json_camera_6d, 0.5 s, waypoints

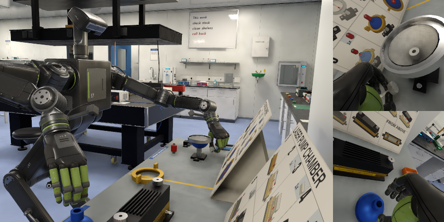R -207 184 596, -2 99 16, 63 14 -77, 41, tips 15 19 124, 21 75 125, 4 75 125, -12 76 122, -28 78 109. L 222 188 1198, -3 99 15, -40 -15 90, 0, tips 18 -36 105, 19 -53 108, 6 -44 65, -10 -41 58, -21 -41 53. Base. Camera 379, 2 -99 -16
{"right": {"position": [-0.207, 0.184, 0.596], "rotation": [0.780, -0.087, 0.620, 0.626, 0.136, -0.768], "gripper": 0.041, "thumb": [0.015, 0.019, 0.124], "index": [0.021, 0.075, 0.125], "middle": [0.004, 0.075, 0.125], "ring": [-0.012, 0.076, 0.122], "little": [-0.028, 0.078, 0.109]}, "left": {"position": [0.222, 0.188, 1.198], "rotation": [-0.914, 0.032, -0.405, -0.405, -0.154, 0.901], "gripper": 0.000, "thumb": [0.018, -0.036, 0.105], "index": [0.019, -0.053, 0.108], "middle": [0.006, -0.044, 0.065], "ring": [-0.010, -0.041, 0.058], "little": [-0.021, -0.041, 0.053]}, "base": [0.000, 0.000, 0.000]}

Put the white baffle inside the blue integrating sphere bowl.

{"right": {"position": [-0.208, 0.185, 0.596], "rotation": [0.780, -0.087, 0.620, 0.626, 0.136, -0.768], "gripper": 0.041, "thumb": [0.015, 0.018, 0.124], "index": [0.021, 0.075, 0.125], "middle": [0.004, 0.075, 0.125], "ring": [-0.012, 0.075, 0.122], "little": [-0.027, 0.078, 0.109]}, "left": {"position": [0.222, 0.172, 1.195], "rotation": [-0.914, 0.031, -0.405, -0.405, -0.154, 0.901], "gripper": 0.001, "thumb": [0.018, -0.039, 0.104], "index": [0.019, -0.051, 0.106], "middle": [0.006, -0.044, 0.065], "ring": [-0.010, -0.041, 0.058], "little": [-0.021, -0.041, 0.052]}, "base": [0.000, 0.000, 0.000]}
